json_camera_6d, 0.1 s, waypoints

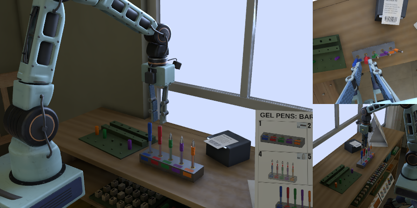R 8 42 1222, 2 94 35, 80 20 -57, 24. Camera 644, -1 -94 -34
{"arm": {"position": [0.008, 0.042, 1.222], "rotation": [0.603, -0.287, 0.745, 0.798, 0.197, -0.570], "gripper": 0.024}}

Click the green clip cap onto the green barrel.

{"arm": {"position": [-0.005, 0.030, 1.229], "rotation": [0.599, -0.284, 0.749, 0.801, 0.196, -0.566], "gripper": 0.024}}
